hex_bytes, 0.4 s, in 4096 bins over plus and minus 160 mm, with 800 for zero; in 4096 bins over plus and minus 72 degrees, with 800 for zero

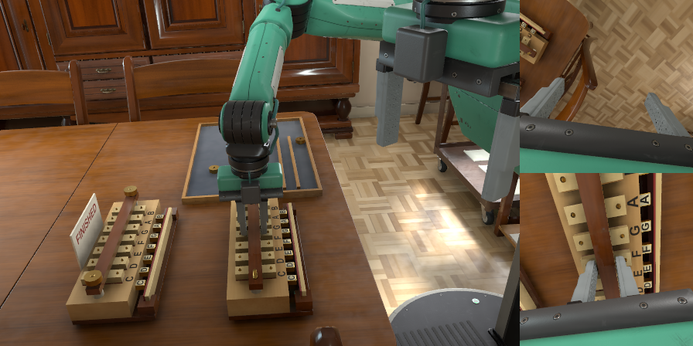R -40 496 703, -1 100 0, 100 1 3, 26. L 144 188 362, 0 100 1, 48 0 -87, 110. Base. Camera 576, -3 48 88, 100 6 0

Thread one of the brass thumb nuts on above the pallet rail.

8887E46AD7FC7F8791B52800800800800800800000800800800
